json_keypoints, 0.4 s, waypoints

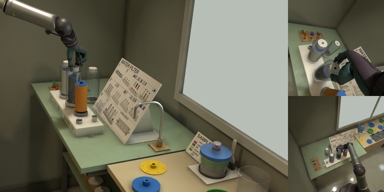R 595 5 241, -1 0 -100, 80 60 -1, 34, tips 13 21 124, 24 70 125, 6 70 125, -10 40 63, -21 39 57. Base. Camera 90 -1597 744, 46 82 -35, 89 -46 8
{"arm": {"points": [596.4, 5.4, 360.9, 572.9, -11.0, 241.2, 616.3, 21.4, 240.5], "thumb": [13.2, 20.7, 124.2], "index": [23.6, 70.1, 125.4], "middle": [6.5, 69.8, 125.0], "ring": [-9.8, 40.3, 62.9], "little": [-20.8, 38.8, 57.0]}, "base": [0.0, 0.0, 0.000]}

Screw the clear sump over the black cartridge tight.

{"arm": {"points": [594.6, 4.8, 360.2, 574.9, 10.2, 240.3, 613.2, 0.7, 240.1], "thumb": [18.2, 46.4, 117.3], "index": [21.9, 56.7, 122.4], "middle": [5.4, 56.8, 121.0], "ring": [-9.7, 40.3, 58.9], "little": [-20.6, 39.6, 53.5]}, "base": [0.3, 0.1, 0.000]}
